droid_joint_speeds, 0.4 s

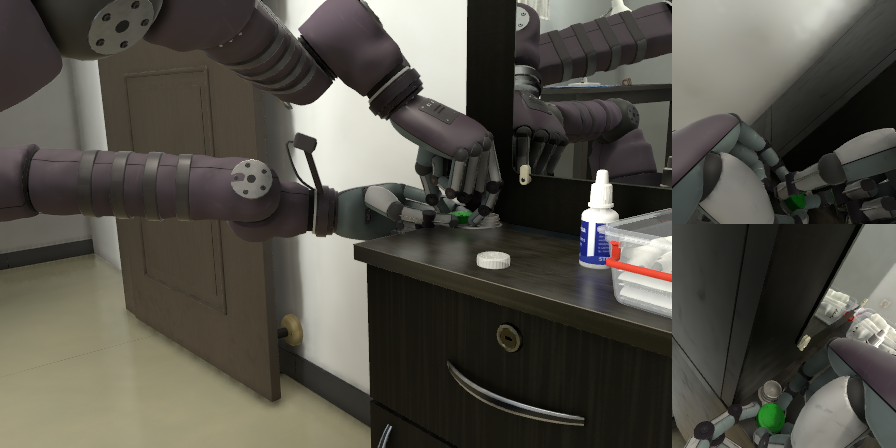R joints 22 46 37 71 -88 78 120, 771 -405 638, 26 2 -97, 7 -100 0, 12, tips 23 22 140, 14 59 140, 7 38 65, -9 36 57, -23 36 52. L joints -19 92 56 36 -46 1 57, 778 -397 634, -1 -99 -12, -100 1 0, 14, tips 15 -20 140, 14 -63 141, 7 -35 79, -9 -32 70, -22 -32 62. Torso joints 111. Camera 92 -680 789, 81 54 -21, 55 -84 -4

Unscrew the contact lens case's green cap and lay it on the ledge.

[0.00, 0.00, 0.00, 0.00, 0.00, 0.00, 0.00, 1.00, -0.002, 0.000, 0.002, 0.001, -0.004, -0.002, 0.000, 0.000, 0.000, 0.000, 0.000, 0.000, 0.000, 0.000, 0.000, 0.00, 0.00, 0.00, 0.00, 0.00, 0.00, 0.00, 1.00, 0.003, -0.029, -0.007, 0.004, 0.028, -0.011, 0.000, 0.000, -0.010, 0.000, 0.001, -0.009, 0.000, 0.000, -0.008, 0.000]
